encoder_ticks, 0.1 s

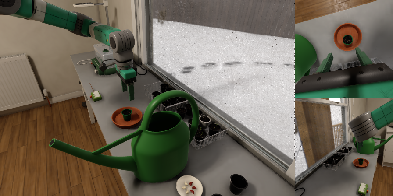R joints -41 67 103 119 -62 -90 -81, 359 -148 967, 2 0 -100, 0 100 0, 71. Torso joints 439. Camera 142 -794 1375, 36 76 -54, 89 -45 -3
1577,2806,3224,3407,1339,1020,1131,71,439

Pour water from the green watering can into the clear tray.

1640,2838,3138,3408,1276,967,1097,71,440
